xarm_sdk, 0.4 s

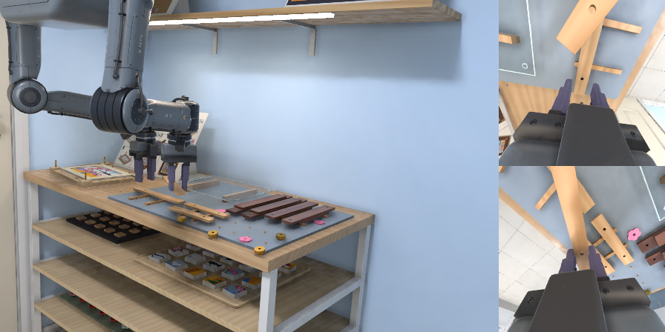R 290 -109 89, 0 0 -100, 87 -50 0, 27. L 349 118 66, 0 0 -100, -100 0 0, 38. Base. Camera -590 -1080 402, 77 62 -18, 64 -77 6
right.set_servo_cartesian([289.9, -108.9, 89.2, 179.9, 0.1, 59.9])
right.set_gripper_position(244)
left.set_servo_cartesian([348.6, 117.5, 66.1, -179.8, 0.0, -89.8])
left.set_gripper_position(344)
base.move(0.0, 0.0, 0.0)

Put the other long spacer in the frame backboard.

right.set_servo_cartesian([290.0, -108.7, 89.5, 179.9, 0.1, 59.9])
right.set_gripper_position(0)
left.set_servo_cartesian([348.5, 117.5, 39.7, -180.5, 0.0, -89.8])
base.move(0.1, 0.2, 0.0)
